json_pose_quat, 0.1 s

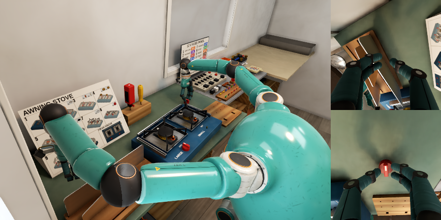R 589 -429 32, -17 1 -99, -12 -99 1, 22, tips 0 -20 145, 12 19 146, -12 19 146. L 560 444 153, -6 -2 -100, 82 -57 -4, 16, tips 0 17 145, 12 -16 146, -12 -16 147. Base. Camera 47 699 752, 44 -71 -55, -83 -56 5
{"right": {"position": [0.589, -0.429, 0.032], "rotation": [0.002, -0.995, 0.061, 0.083], "gripper": 0.022, "thumb": [0.000, -0.020, 0.145], "index": [0.012, 0.019, 0.146], "middle": [-0.012, 0.019, 0.146]}, "left": {"position": [0.560, 0.444, 0.153], "rotation": [0.004, -0.885, -0.465, 0.032], "gripper": 0.016, "thumb": [0.000, 0.017, 0.145], "index": [0.012, -0.016, 0.146], "middle": [-0.012, -0.016, 0.147]}, "base": [0.000, 0.000, 0.000]}

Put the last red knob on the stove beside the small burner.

{"right": {"rotation": [0.003, -0.995, 0.061, 0.083], "gripper": 0.014, "thumb": [0.000, -0.016, 0.145], "index": [0.012, 0.015, 0.146], "middle": [-0.012, 0.015, 0.146]}, "left": {"position": [0.560, 0.444, 0.152], "thumb": [0.000, 0.016, 0.146]}}
